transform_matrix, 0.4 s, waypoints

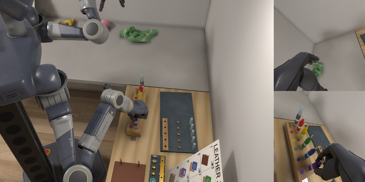R 392 -242 116, 1 0 -100, 99 16 1, 4, tips 13 32 125, 20 58 126, 7 44 69, -10 42 61, -22 41 56. L 478 262 381, 0 0 -100, -100 0 0, 96, tips 15 12 123, 21 -106 124, 4 -106 125, -13 -107 122, -28 -104 102. Base. Camera 97 -908 1041, 28 63 -72, 91 -40 0
right matrix: -0.157 0.988 0.008 0.392 0.988 0.157 -0.003 -0.242 -0.004 0.008 -1.000 0.116; gripper: 0.004; thumb: 0.013 0.032 0.125; index: 0.020 0.058 0.126; middle: 0.007 0.044 0.069; ring: -0.010 0.042 0.061; little: -0.022 0.041 0.056
left matrix: -0.001 -1.000 -0.001 0.478 -1.000 0.001 0.001 0.262 -0.001 0.001 -1.000 0.381; gripper: 0.096; thumb: 0.015 0.012 0.123; index: 0.021 -0.106 0.124; middle: 0.004 -0.106 0.125; ring: -0.013 -0.107 0.122; little: -0.028 -0.104 0.102
base: 0.000 0.000 0.000

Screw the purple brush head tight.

right matrix: -0.157 0.988 0.008 0.392 0.988 0.157 -0.003 -0.242 -0.004 0.008 -1.000 0.115; thumb: 0.018 0.030 0.124; index: 0.015 0.061 0.125; middle: 0.007 0.044 0.070; little: -0.021 0.041 0.055
left matrix: -0.001 -1.000 -0.001 0.477 -1.000 0.001 0.000 0.262 0.000 0.001 -1.000 0.382
